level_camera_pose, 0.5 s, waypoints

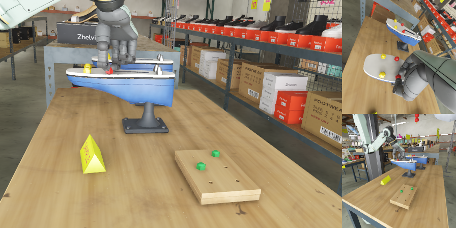R -143 136 780, -5 99 -14, 28 14 95, 4, tips 22 39 128, 24 73 130, 8 53 89, -13 48 79. Base. Camera 297, 2 29 96, 100 -6 0
R464534445495599486528514595004t500500500i500500500m500500500r500500500 B500500500

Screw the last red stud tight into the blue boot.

R464534445490599490568514572000t501504497i501493497m500500498r500500498
